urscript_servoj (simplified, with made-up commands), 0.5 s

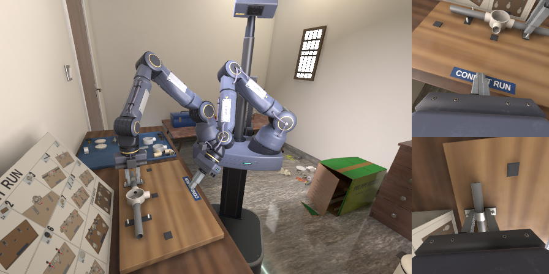R joints 38 35 21 97 -41 50 -30, 452 -383 40, 0 0 -100, -59 81 0, 24. L joints -81 73 -47 115 -39 -32 64, 415 -150 36, 50 -46 -73, -67 -74 1, 0. Torso joints 533. Base. Camera 1002 16 478, -91 -19 -36, -22 98 4
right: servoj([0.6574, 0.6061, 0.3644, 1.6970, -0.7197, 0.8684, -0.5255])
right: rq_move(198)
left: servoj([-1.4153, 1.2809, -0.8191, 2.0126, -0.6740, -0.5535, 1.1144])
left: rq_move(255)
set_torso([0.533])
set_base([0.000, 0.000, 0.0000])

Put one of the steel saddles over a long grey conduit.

right: servoj([0.6594, 0.6087, 0.3653, 1.6932, -0.7167, 0.8699, -0.5302])
right: rq_move(164)
left: servoj([-1.3911, 1.2887, -0.7901, 2.0072, -0.7135, -0.5223, 1.1303])
left: rq_move(254)
set_torso([0.531])
set_base([0.000, 0.000, 0.0001])
